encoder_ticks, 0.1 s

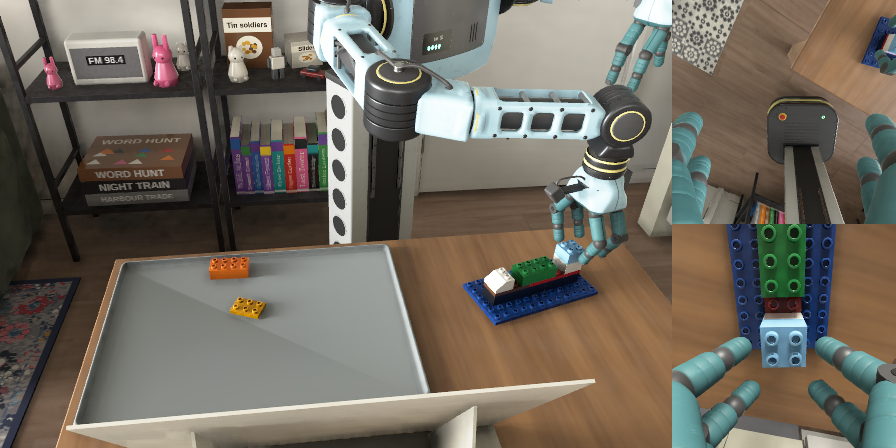R joints 82 22 -86 77 -97 89 69, 534 -83 75, -1 0 -100, -97 25 1, 44, tips 19 -31 131, 19 30 131, -19 27 131, -19 -27 131. L joints 95 31 -67 95 -83 115 -23, 454 115 287, 0 0 -100, 0 -100 0, 112, tips 19 66 131, 19 -66 131, -19 -66 131, -19 66 131. Torso joints 616. Base. Camera 938 -831 655, -67 46 -58, 57 82 -1
2977,2302,1065,2921,941,3056,2830,44,19,-31,131,19,30,131,-19,27,131,-19,-27,131,3126,2402,1291,3134,1104,3359,1783,112,19,66,131,19,-66,131,-19,-66,131,-19,66,131,616,0,0,2048

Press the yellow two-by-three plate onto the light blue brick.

2978,2303,1066,2923,941,3057,2831,42,19,-29,131,19,29,131,-19,28,131,-19,-29,131,3126,2402,1291,3134,1104,3359,1783,112,19,66,131,19,-66,131,-19,-66,131,-19,66,131,616,0,0,2048
